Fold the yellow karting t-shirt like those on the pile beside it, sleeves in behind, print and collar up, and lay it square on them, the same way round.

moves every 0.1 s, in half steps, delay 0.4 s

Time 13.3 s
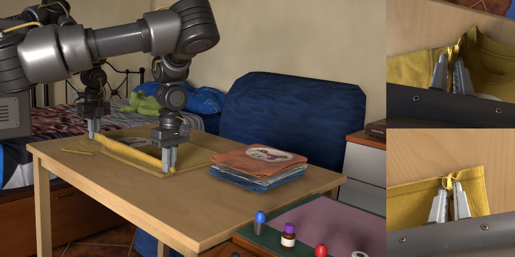C514 R485607527500600500427500431010e497505477 L413607602500600500572500569010e371501630

hold
hold
hold
hold
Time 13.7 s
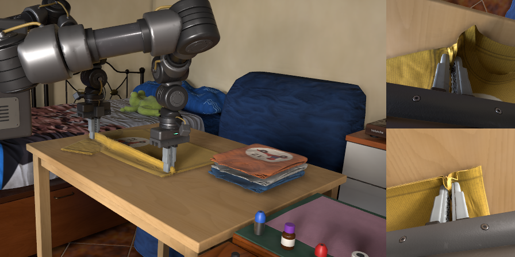C514 R485607527500600500427500431006e497505477 L413607602500600500572500569006e372501630

hold
hold
hold
hold
hold
hold
hold
hold
hold
hold
hold
hold
hold
hold
L500504502
hold
L500506502
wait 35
R502498500 L500494502
R505486503 L503482505
R507472505 L506470507
R508460506 L508462506
R508454508 L510454508
R513450511 L513450511
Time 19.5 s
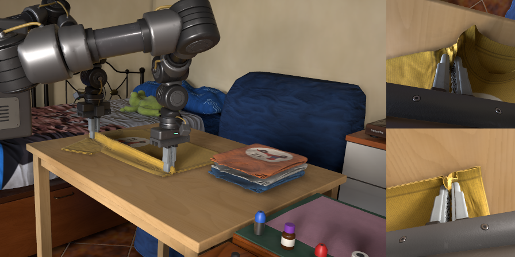C514 R485606527500600500427500431005e497504477 L413606603500600500572500569006e371500630

R516446515 L516446515
R518442516 L518444516e491460488
R521438520 L521438520e492456483
R525438521 L523438521
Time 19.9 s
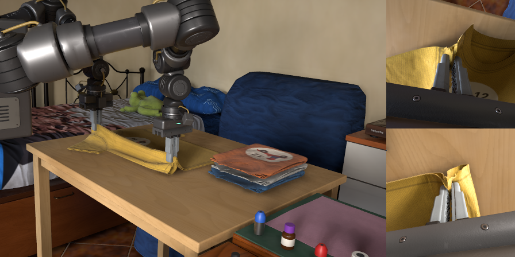C514 R487598529500600500427500431005e496499476 L415597605500600500572500569006e369494629

R528438522e480462513 L526438525
R530440524e479462515 L529438526
R531440526 L531440528
R533442527 L531442528
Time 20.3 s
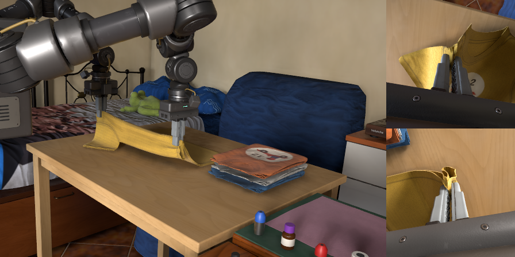C514 R491585533500600500428500431005e493492476 L419585608500600500572500569006e367486626

R533446527 L531446528
R532450525 L529450528
R530454524 L529454528
R528460522 L526460525
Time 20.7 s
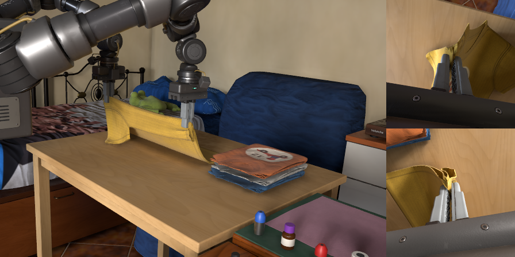C514 R498573538500600500427500431005e489485479 L425573614500600500572500569006e367480622

R525468519 L523468521
R522474515 L520474516
R512486509 L510484510
R503494503 L503494503
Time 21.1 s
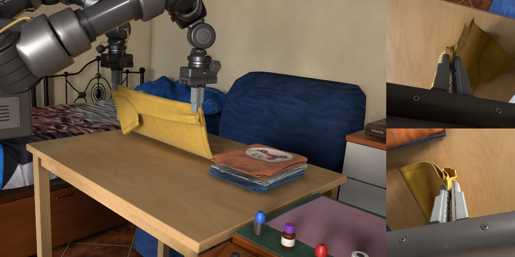C514 R504564543500600500428500431005e485481485 L431563619500600500572500569006e370477618

hold
hold
hold
hold
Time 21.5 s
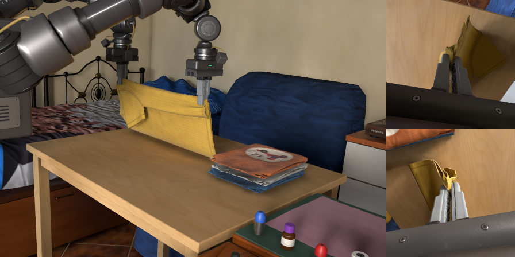C514 R507560545500600500428500431005e483480488 L434560622500600500572500569006e372476615

hold
hold
hold
hold
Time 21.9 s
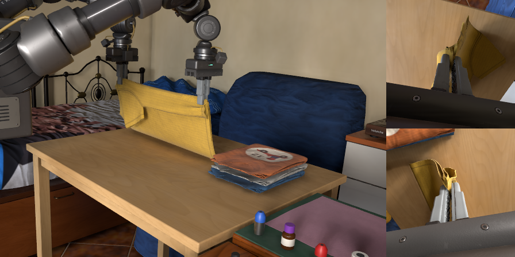C514 R507560545500600500428500431005e483480488 L434560622500600500572500569006e372476615

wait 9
R497506497 L495504497
R492510492 L492510492502500500500
R487516487502500498500 L487516489
R486516485503498495500 L484518485503500497500
R484518483 L482520484503500495500e480498513
R481520482503500497500 L481520482503500495500e482498512
R479524480505500497500 L481522482503500497500
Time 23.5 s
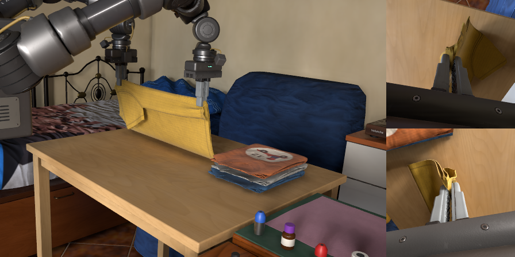C514 R505562544501600500428501431005e485480486 L433562620500600501572499569006e371476617

R481526478505500495500 L479526480505500497500
R479528478505500495500 L477530479505500495500
R476530477505500495500e512508471 L474530477505500495500
R474530475505500495500e510508471 L474530475505500495500
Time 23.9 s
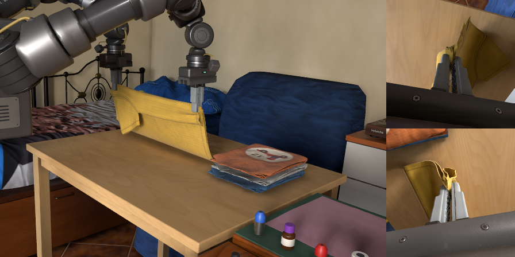C514 R502566541503600503428504431005e488482479 L429566617503600503572495569006e367476620

R473532473505500495500 L473532473505500495500
R473534471505500495500 L473534473505500495500
R473536471505500495500 L471536474505500495500
R471536472505500495500 L469536472505502495500
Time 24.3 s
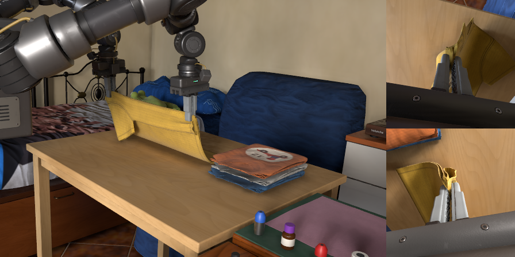C514 R497573536507600506428510431005e490484473 L424572612507600507572490569006e364478623

R471536472505500495500 L469536472505502495500
R471534472505500495500 L471536472505500495500
R471536470507500494500 L471538472505500495500
R471536470505500495500 L471536472507500494500e518510496
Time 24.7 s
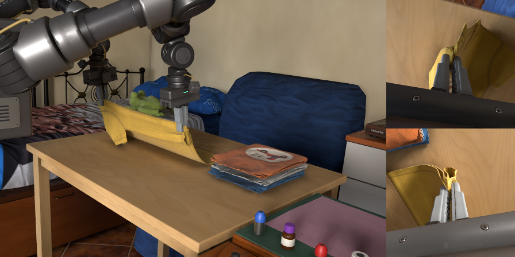C514 R491580530511599510429515432005e493487468 L419579607511599511572485568006e363481625

R473536471505500495500 L471536472507500494500e523508493
R473534473505500495500 L471534474505500495500
R473534473505500495500e506514501 L471534474505500495500
R474532475505500495500 L474532475505500495500
